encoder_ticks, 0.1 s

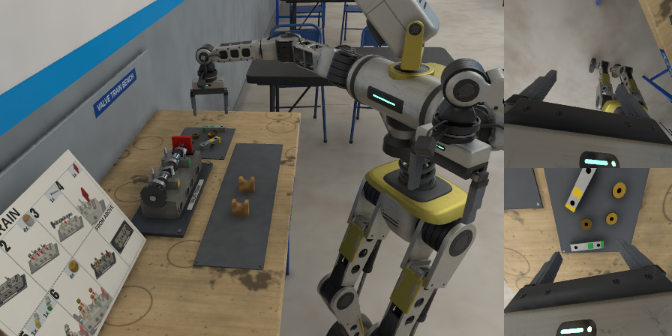R joints 110 94 -115 59 -87 84 79, 275 -699 92, 1 1 -100, 91 -40 0, 102. L joints 14 112 16 131 -54 97 -136, 257 311 292, 0 0 -100, 0 -100 0, 110. Torso joints 438. Base. Camera 833 748 745, -38 -77 -50, -89 46 -4
3295,3117,735,2716,1055,3007,2943,102,2207,3318,2227,3542,1433,3151,500,110,438,0,0,2048

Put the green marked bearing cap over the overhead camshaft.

3260,3108,699,2664,1100,2954,2960,102,2207,3318,2227,3542,1433,3151,500,110,438,0,0,2048
